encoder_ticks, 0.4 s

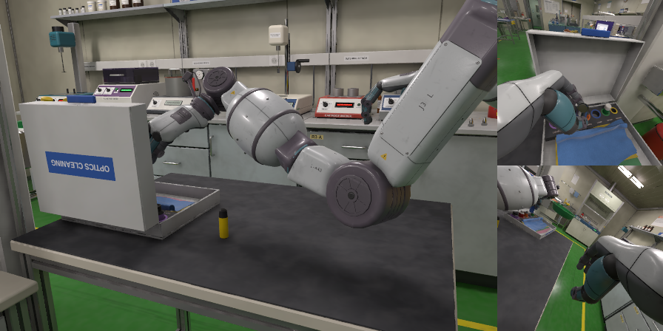R joints 22 43 -35 142 15 -66 34, 489 -71 208, 31 16 -94, 83 44 35, 46, tips 21 25 153, 30 91 155, 6 91 155. L joints 34 12 4 93 -40 -96 111, 721 522 159, 53 31 -79, 47 -88 -2, 21, tips 22 -36 153, 30 -79 155, 6 -75 154. Torso joints 552. Base. Camera -189 880 377, 78 -57 -25, -59 -80 -3
2295,2542,1645,3662,2222,1298,2433,46,21,25,153,30,91,155,6,91,155,2433,2179,2097,3109,1590,953,3316,21,22,-36,153,30,-79,155,6,-75,154,552,0,0,2048

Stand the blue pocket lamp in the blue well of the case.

2296,2541,1645,3662,2222,1298,2433,46,22,25,153,30,91,155,6,91,155,2451,2185,2102,3076,1595,973,3320,6,22,-44,151,30,-74,154,6,-72,153,552,0,0,2048
